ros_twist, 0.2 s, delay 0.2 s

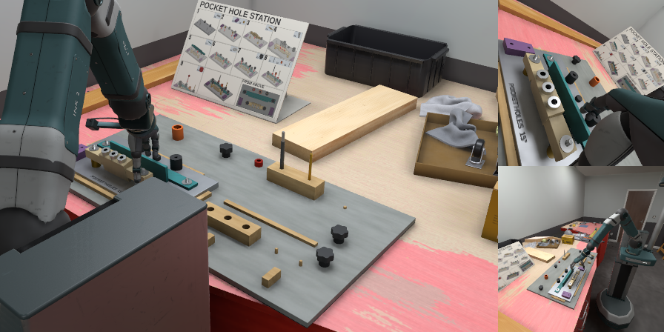R 391 -469 98, 1 1 -100, 54 -84 0, 96, tips 16 -11 123, 24 105 124, 7 104 125. Base. Camera -537 294 779, 55 -67 -50, -77 -64 1

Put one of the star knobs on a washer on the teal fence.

twist: {linear: {x: -0.072, y: -0.022, z: 0.022}, angular: {x: 0.00, y: 0.01, z: -0.14}}
gripper: {position: 0.079}
thumb: {thumb_x: 0.000, thumb_y: 0.082, thumb_z: 0.001}
index: {index_x: -0.001, index_y: -0.071, index_z: 0.004}
middle: {middle_x: 0.000, middle_y: -0.056, middle_z: -0.001}
cmd_vel: {linear: {x: 0.000, y: 0.000}, angular: {z: 0.00}}
